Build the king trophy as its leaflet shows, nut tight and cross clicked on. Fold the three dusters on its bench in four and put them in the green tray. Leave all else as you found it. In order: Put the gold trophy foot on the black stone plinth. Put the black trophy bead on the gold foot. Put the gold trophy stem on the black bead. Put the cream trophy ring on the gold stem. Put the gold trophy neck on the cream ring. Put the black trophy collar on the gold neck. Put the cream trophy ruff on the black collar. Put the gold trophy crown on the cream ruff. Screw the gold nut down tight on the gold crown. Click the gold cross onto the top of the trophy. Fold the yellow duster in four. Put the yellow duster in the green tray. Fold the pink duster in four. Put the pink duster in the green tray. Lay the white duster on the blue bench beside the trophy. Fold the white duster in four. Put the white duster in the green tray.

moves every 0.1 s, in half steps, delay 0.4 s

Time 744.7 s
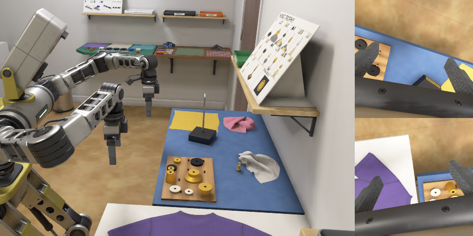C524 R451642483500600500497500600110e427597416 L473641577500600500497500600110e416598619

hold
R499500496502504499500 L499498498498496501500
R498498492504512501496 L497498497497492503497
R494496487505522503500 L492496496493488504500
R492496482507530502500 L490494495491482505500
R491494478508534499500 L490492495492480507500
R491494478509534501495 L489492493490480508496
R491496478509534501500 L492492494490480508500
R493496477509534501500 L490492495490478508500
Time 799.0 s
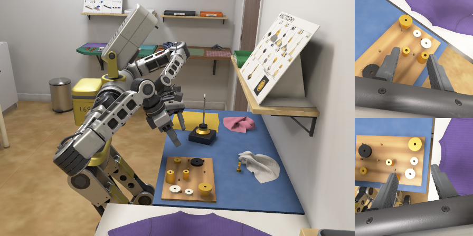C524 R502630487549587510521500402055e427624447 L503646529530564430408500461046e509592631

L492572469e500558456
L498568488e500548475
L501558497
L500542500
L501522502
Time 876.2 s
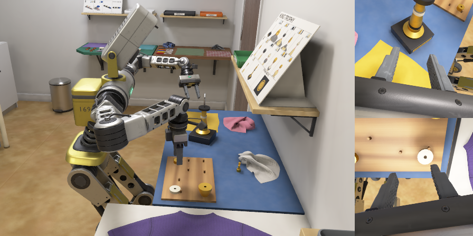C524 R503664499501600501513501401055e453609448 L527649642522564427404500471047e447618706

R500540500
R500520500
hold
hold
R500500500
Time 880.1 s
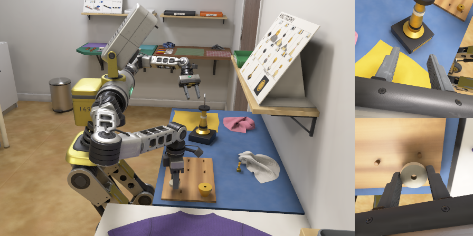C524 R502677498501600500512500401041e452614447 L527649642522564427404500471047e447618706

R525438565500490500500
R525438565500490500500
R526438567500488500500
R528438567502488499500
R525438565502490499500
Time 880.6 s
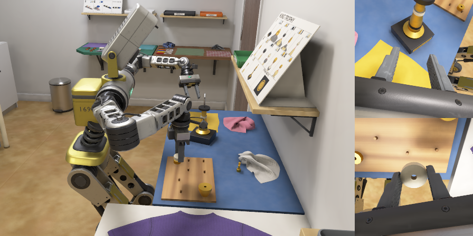C524 R507657513500600500521499402041e468601454 L527649642522564427404500471047e447618706

R525438565500490500500
R525438565500488500500e539454561
R526440567500488500500e535456562
R527446571502488499500e534462567
R529454575502488499500
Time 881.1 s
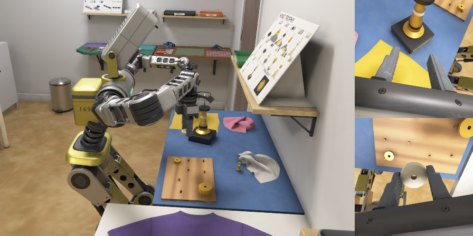C524 R514639531500600499530499405041e483588468 L527649642522564427404500471047e447618706

R527468582500490500500
R526480586500490500500
R527492590500490500500
R527498590501490497500
R527500590501490497500
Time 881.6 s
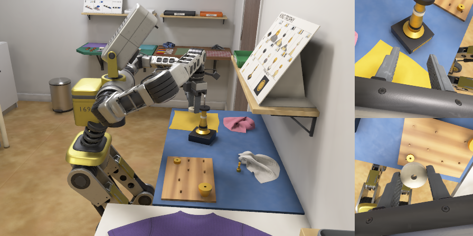C524 R522624553500600499542500409041e493579488 L527649642522564427404500471047e447618706

R527500590502490499500
R527500590502490499500
R525502591500490500500
R525502591499490498500
R527502590501490497500
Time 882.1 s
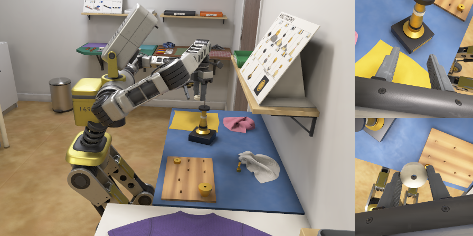C524 R529623575500600499549500413041e501578513 L527649642522564427404500471047e447618706

R524506581501492497500
R522510567501492497500
R516520541
R507528517500498500500
R503520503
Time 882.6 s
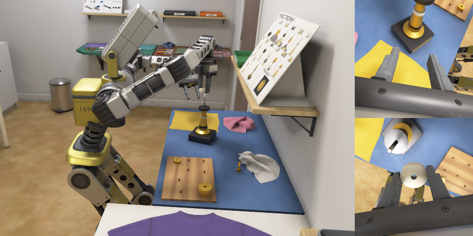C524 R535623600500600500557500418041e501583541 L527649642522564427404500471047e447618706

hold
hold
hold
hold
hold
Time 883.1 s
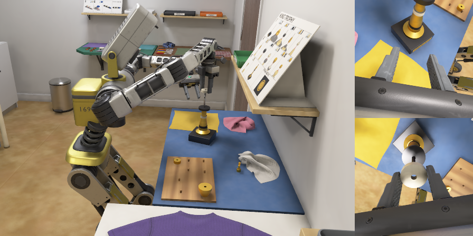C524 R538628608500600500560500420041e501587548 L527649642522564427404500471047e447618706

R500500500
R500502500
R500506500
R500508500
R500508500
R500506500
R500506500
R500510500
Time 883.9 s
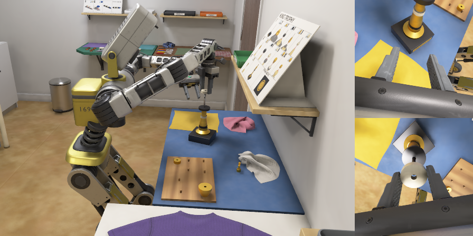C524 R538629608500600500560500420041e501587547 L527649642522564427404500471047e447618706

R500510500
R500508500
R500506500
R500506500
R500506500
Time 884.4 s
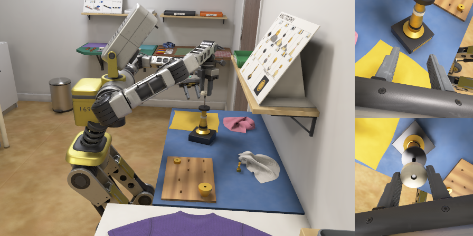C524 R538631608500600500560500420041e502588547 L527649642522564427404500471047e447618706

R500504500
R500504500
R500502500
hold
hold
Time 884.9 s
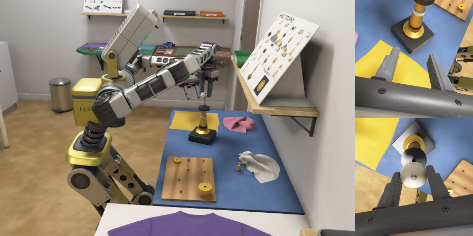C524 R538633608500600500560500420041e502588546 L527649642522564427404500471047e447618706

R500500500
R500504500
R500506500
R500508500
R500506500
R500506500
R500508500
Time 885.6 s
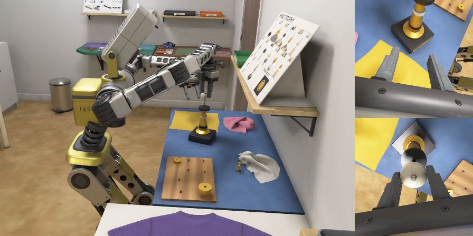C524 R538634608500600500560500420041e502589546 L527649642522564427404500471047e447618706

R500508500
R500508500
R500510500
R500514500
R500500500
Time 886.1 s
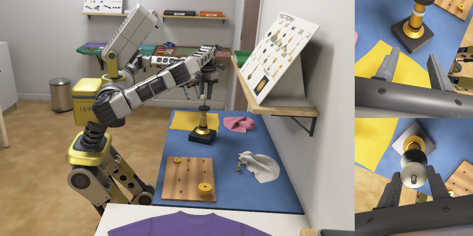C524 R538636608500600500560500420041e503589545 L527649642522564427404500471047e447618706

hold
hold
hold
hold
hold
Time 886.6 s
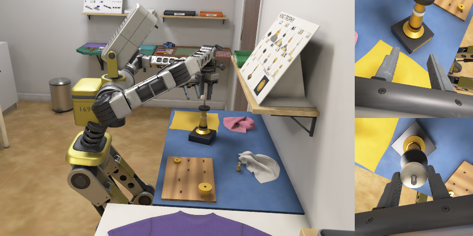C524 R538636608500600500560500420041e503589545 L527649642522564427404500471047e447618706

hold
R500502500
R500504500
R500506500
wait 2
R500502500
R500504500
R502504499
R502504499
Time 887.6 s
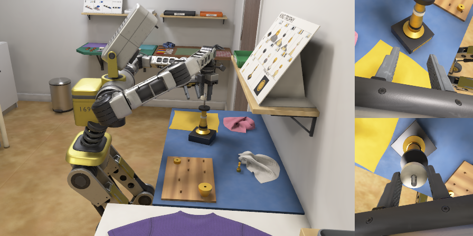C524 R538637608500600500560500420041e503590545 L527649642522564427404500471047e447618706

R500506500
R500506500
R500504500
R500504500
R500504500
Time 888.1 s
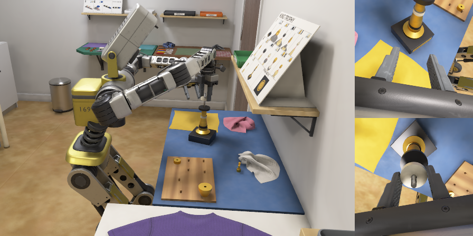C524 R538638608500600500560500420041e503590545 L527649642522564427404500471047e447618706

R500504500
R500504500
R500506500
hold
R500504500
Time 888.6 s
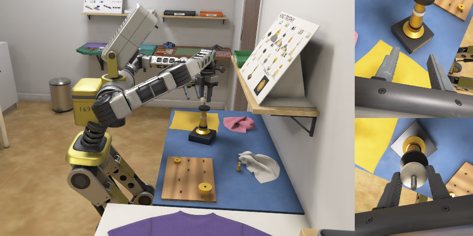C524 R538639608500600500560500420041e504591545 L527649642522564427404500471047e447618706

R500504500
R500506500
hold
R500504500
R500504500
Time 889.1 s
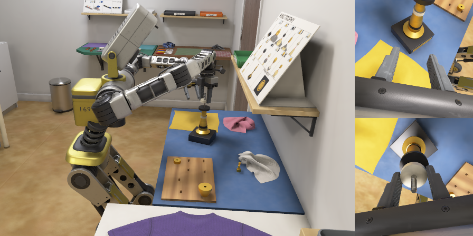C524 R538640608500600500560500420041e504591544 L527649642522564427404500471047e447618706

R500506500
R500506500
hold
R500504500
R500506500
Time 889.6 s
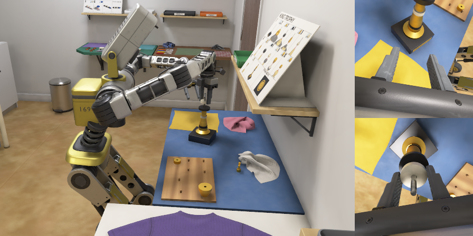C524 R538642608500600500560500420041e504592544 L527649642522564427404500471047e447618706

R500506500
R500504500
R500504500
R500504500
R500504500
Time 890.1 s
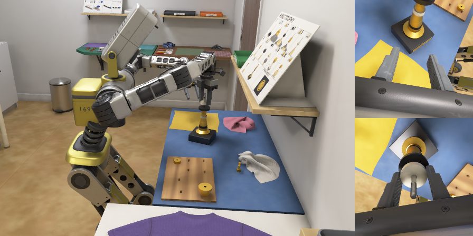C524 R538643608500600500560500420041e505592544 L527649642522564427404500471047e447618706

R500504500
R500504500
R500504500
R500506500
R500506500
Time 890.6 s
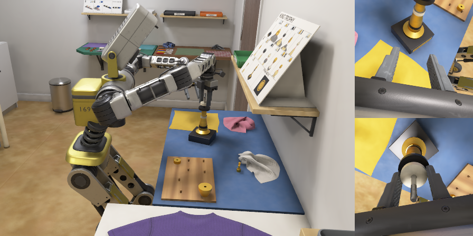C524 R538644608500600500560500420041e505593544 L527649642522564427404500471047e447618706

R500504500
R500504500
R500504500
R500504500
R500506500
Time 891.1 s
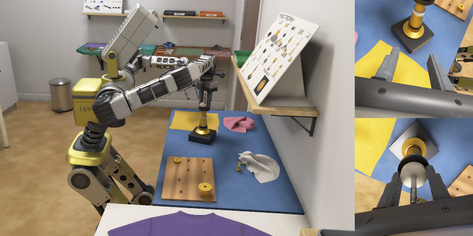C524 R538645608500600500560500420041e505593544 L527649642522564427404500471047e447618706

R500506500
R500504500
R500504500
R500504500
R500504500
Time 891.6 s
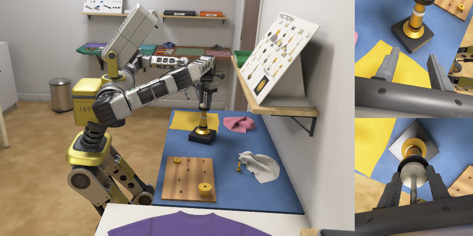C524 R538647608500600500560500420041e505594543 L527649642522564427404500471047e447618706

R500506500
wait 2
R500504500
R502504499
hold
R499504498
R497504499
R498504501
hold
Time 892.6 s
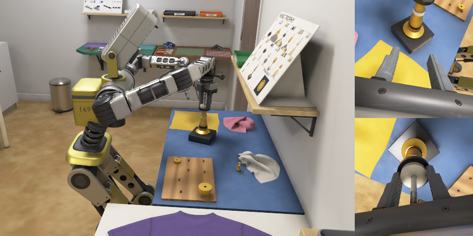C524 R538647608500600500560500420041e506594543 L527649642522564427404500471047e447618706

R501504502
R499506504
R501504502
R503504501
R503506503
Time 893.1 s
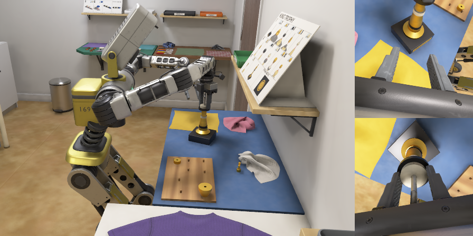C524 R538647608500600500560500420041e506594543 L527649642522564427404500471047e447618706

R503504501
R504504499
hold
R506504498
R503504497
R503506495
R501504496
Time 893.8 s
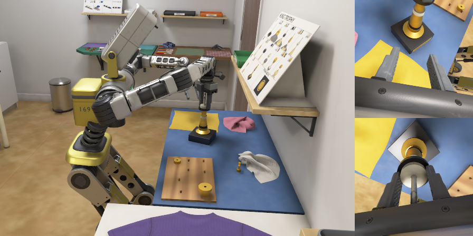C524 R538647608500600500560500420041e506594544 L527649642522564427404500471047e447618706

hold
R499504496
R497504497
R497504499
R498504501
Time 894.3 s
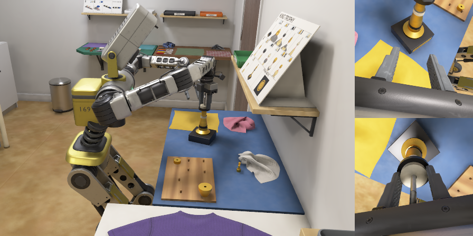C524 R538647608500600500560500420041e506594543 L527649642522564427404500471047e447618706

R497504503
R497506503
R497506505
R500504506
R502504506
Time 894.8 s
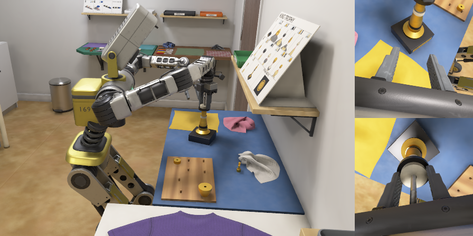C524 R538647608501600500560499420041e506594543 L527649642522564427404500471047e447618706

R502504506
hold
R504506507
R506504504
hold
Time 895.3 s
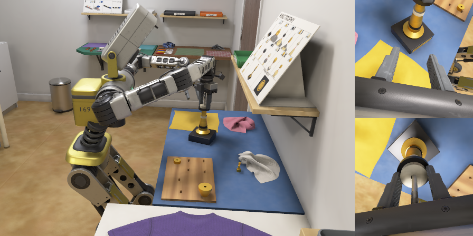C524 R538647608500600499560499420041e505594544 L527649642522564427404500471047e447618706

R505504503
R504504501
R502504499
R502504499
R499504498
hold
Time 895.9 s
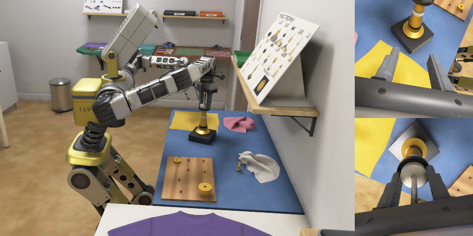C524 R538647608500600499560500420041e505594544 L527649642522564427404500471047e447618706

hold
hold
hold
R499504498
R499504496
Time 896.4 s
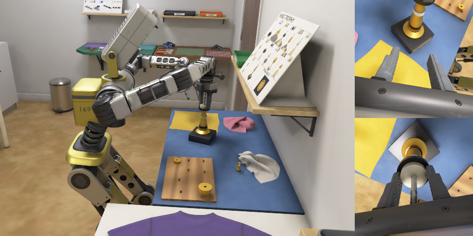C524 R538647608500600500560500420041e506594543 L527649642522564427404500471047e447618706

R501504496
R501506496
R498504494
R496504495
R496506493
R494506496
R492504496
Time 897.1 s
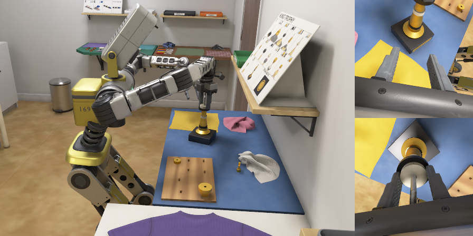C524 R537647608500600500560500420041e506594542 L527649642522564427404500471047e447618706

R493504498
hold
R496504499
R498502501
R498498501
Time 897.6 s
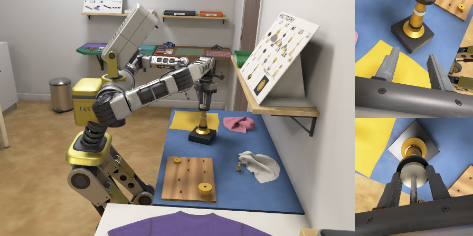C524 R537647607501600501560500420041e506593541 L527649642522564427404500471047e447618706

R498498501
R497500499
R497504499500500500500
R497506499
R500506500
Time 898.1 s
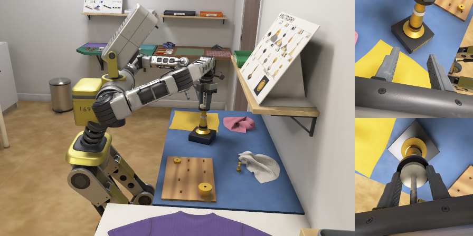C524 R537647608500600500560500420041e506594543 L527649642522564427404500471047e447618706

R500508500
hold
R500506500
hold
hold
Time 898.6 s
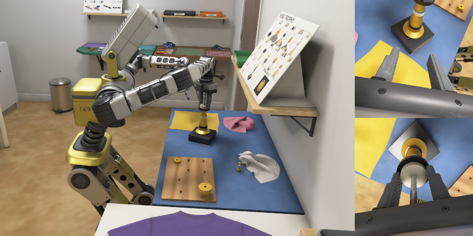C524 R537647608501600500560500420041e506594543 L527649642522564427404500471047e447618706

R500504500
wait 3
R500504506
R501504508
R502504506
hold
R504504507
hold
R503506503
hold
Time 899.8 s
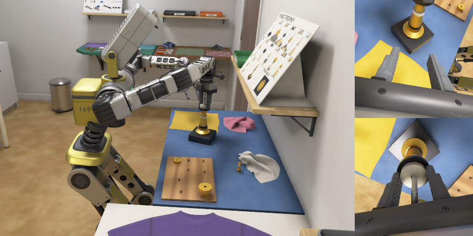C524 R538647608500600499560500420041e505594544 L527649642522564427404500471047e447618706

R503504503
hold
hold
R503504501
R500504500
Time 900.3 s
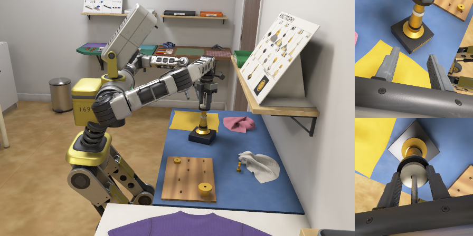C524 R538647608500600499560500420041e505594544 L527649642522564427404500471047e447618706

R500504500
R499504498
R500504500500502500500
R500504500500504500500
hold
R502504499500496500500
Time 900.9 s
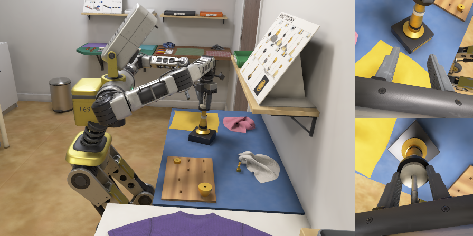C524 R538647608500600500560500420041e506594543 L527649642522564427404500471047e447618706

R501504502500492500500
hold
R500504500500502500500
R500504500500508500500
R501504502
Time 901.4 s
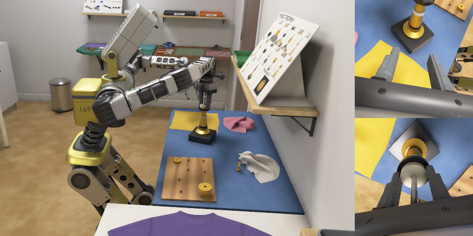C524 R538647608500600500560500420041e506594543 L527649642522564427404500471047e447618706

R501504502500498500500
R501504502501492502500
hold
R501506502500500500500
R501504502500506500500
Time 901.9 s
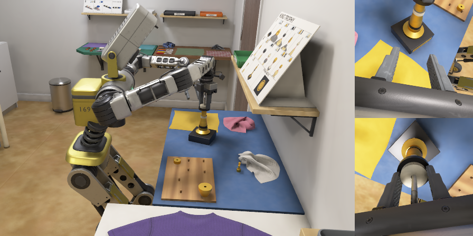C524 R538647608501600500559499419041e506594543 L527649642522564427404500471047e447618706

R501504502500506500500
R501504502500500500500
R501504502500494500500
R502504499500494500500
R500504500500498500500
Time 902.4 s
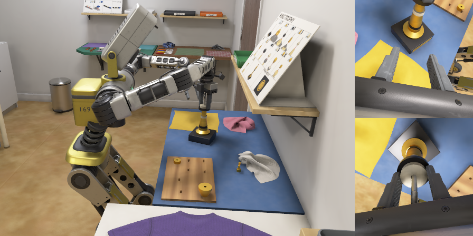C524 R538647608500600500559500419041e506594544 L527649642522564427404500471047e447618706

R500506500500504500500
R500504500500508500500
R497504499500504500500
R497504499500496500500
R498504501500492500500
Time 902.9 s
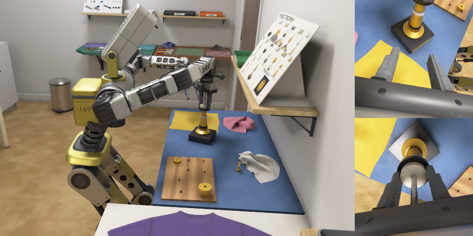C524 R538647608500600500560500420041e506594543 L527649642522564427404500471047e447618706

R499504503
R499504503500502500500
R499506503501508502500
R499504504
R499504504500496500500
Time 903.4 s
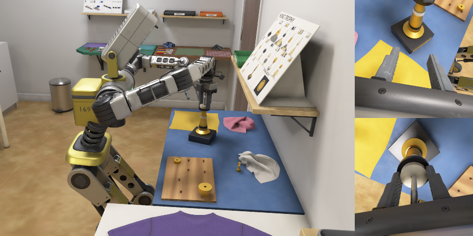C524 R537647608501600500561500421041e506594543 L527649642522564427404500471047e447618706

R501504504500492500500
hold
R502506506500502500500
R503504503500506500500
hold
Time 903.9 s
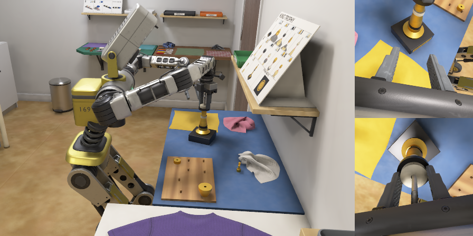C524 R538647608500600500560499420041e506594544 L527649642522564427404500471047e447618706

R503504501502500499500
R503504501502494499500
R502504499
hold
R500504500500504500500
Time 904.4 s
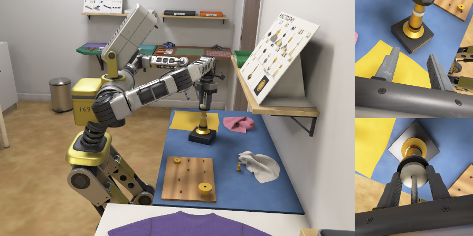C524 R538647608500600500559500419041e506594544 L527649642522564427404500471047e447618706

R499504498500506500500
R497504499500502500500
R496504499500496500500
R496504501500494500500
hold
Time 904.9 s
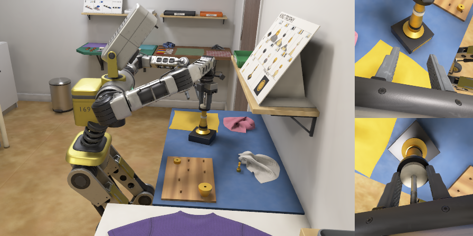C524 R538647608500600500559500419041e506594543 L527649642522564427404500471047e447618706

R497504503499504503500
R497506503499506503500
R496504506
R496504506500496500500
R497506505500492500500
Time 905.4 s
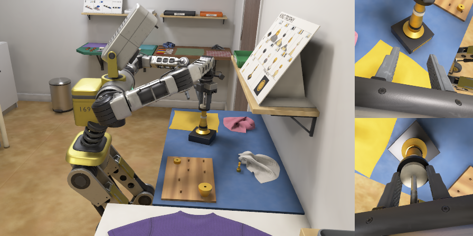C524 R537647608501600500560500420041e506594543 L527649642522564427404500471047e447618706

R498504507
R499504509501502502500
R499504509503506501500
R501506508502504499500
R500506506502500499500
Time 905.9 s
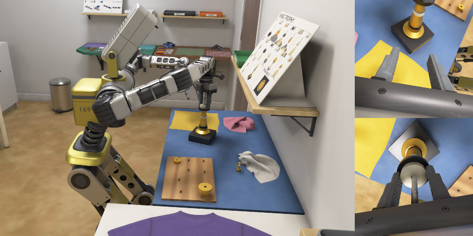C524 R537647608501600499561499421041e505594544 L527649642522564427404500471047e447618706

R500504506502498499500
R499504504
R501504502
R500504500
R500504500
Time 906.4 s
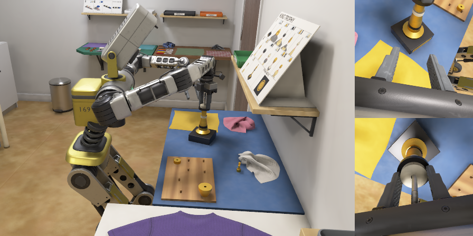C524 R538647608500600499559499419041e505594544 L527649642522564427404500471047e447618706

R499504498
hold
R499504498
R499504498498498501500
R502504499498494501500
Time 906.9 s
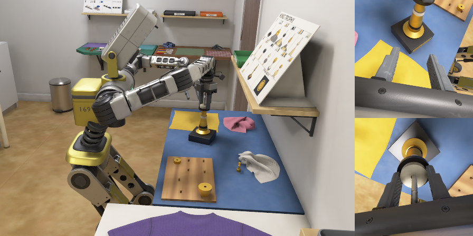C524 R538647608501600500559500419041e506594543 L527649642522564427404500471047e447618706

R501504497
R501504496500504500500
R503504495500508500500
R501504496
R501504496498498501500
